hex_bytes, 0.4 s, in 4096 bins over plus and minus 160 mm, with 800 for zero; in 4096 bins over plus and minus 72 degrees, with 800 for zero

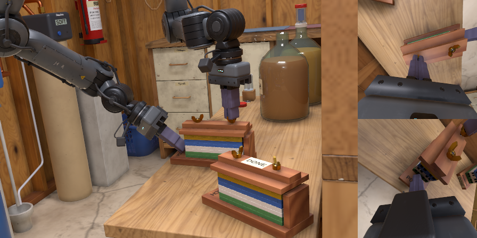R -29 353 1000, 74 66 -15, 32 -53 -78, 0. L 101 262 940, 0 100 0, -63 0 78, 3. Base. Camera 1111, -3 27 96, 99 10 0

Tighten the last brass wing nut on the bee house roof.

800800800800800800FF98048038027FC800DBDFFF800800800
